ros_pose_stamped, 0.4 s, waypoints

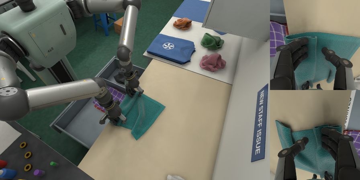R 556 -112 812, 26 2 -97, -97 1 -26, 33, tips 0 -26 145, 23 25 147, 0 25 147, -23 25 147. L 548 93 811, 25 -2 -97, 97 1 25, 34, tips 0 27 145, 23 -25 146, 0 -25 146, -23 -25 146. Base. Camera 832 -357 1592, -32 49 -81, 87 49 -4
right_pose: {position: {x: 0.5562, y: -0.1123, z: 0.8122}, orientation: {x: -0.698, y: 0.705, z: -0.084, w: 0.100}}
right_gripper: {position: 0.0332}
right_thumb: {thumb_x: 0.0000, thumb_y: -0.0262, thumb_z: 0.1451}
right_index: {index_x: 0.0230, index_y: 0.0247, index_z: 0.1470}
right_middle: {middle_x: 0.0000, middle_y: 0.0247, middle_z: 0.1466}
right_ring: {ring_x: -0.0230, ring_y: 0.0249, ring_z: 0.1468}
left_pose: {position: {x: 0.5485, y: 0.0934, z: 0.8112}, orientation: {x: 0.699, y: 0.703, z: 0.082, w: 0.095}}
left_gripper: {position: 0.0341}
left_thumb: {thumb_x: 0.0000, thumb_y: 0.0265, thumb_z: 0.1446}
left_index: {index_x: 0.0230, index_y: -0.0248, index_z: 0.1465}
left_middle: {middle_x: 0.0000, middle_y: -0.0253, middle_z: 0.1463}
left_ring: {ring_x: -0.0230, ring_y: -0.0254, ring_z: 0.1463}
base: {forward: 0.0000, left: 0.0000, turn_left: 0.000}

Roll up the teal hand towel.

right_pose: {position: {x: 0.5548, y: -0.1128, z: 0.8053}, orientation: {x: -0.704, y: 0.708, z: -0.029, w: 0.046}}
right_gripper: {position: 0.0323}
right_thumb: {thumb_x: 0.0000, thumb_y: -0.0257, thumb_z: 0.1450}
right_index: {index_x: 0.0230, index_y: 0.0239, index_z: 0.1465}
right_middle: {middle_x: 0.0000, middle_y: 0.0252, middle_z: 0.1471}
right_ring: {ring_x: -0.0230, ring_y: 0.0231, ring_z: 0.1467}
left_pose: {position: {x: 0.5487, y: 0.0935, z: 0.8045}, orientation: {x: 0.705, y: 0.707, z: 0.025, w: 0.038}}
left_gripper: {position: 0.0343}
left_thumb: {thumb_x: 0.0000, thumb_y: 0.0251, thumb_z: 0.1445}
left_index: {index_x: 0.0230, index_y: -0.0254, index_z: 0.1465}
left_middle: {middle_x: 0.0000, middle_y: -0.0258, middle_z: 0.1464}
left_ring: {ring_x: -0.0230, ring_y: -0.0255, ring_z: 0.1463}
base: {forward: -0.0006, left: 0.0001, turn_left: 0.000}
